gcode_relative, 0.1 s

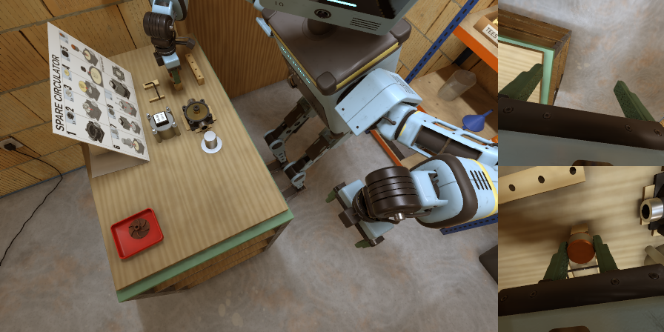R 492 -281 89, 0 0 -100, 2 100 0, 37. L 307 463 231, 0 0 -100, 0 100 0, 110. Base. Camera 589 470 838, -21 -36 -91, -89 46 3

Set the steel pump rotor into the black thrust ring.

T1 G91 G1 X-0.3 Y0.9 Z14.2 A0.0 B0.0 C0.0 S27.2
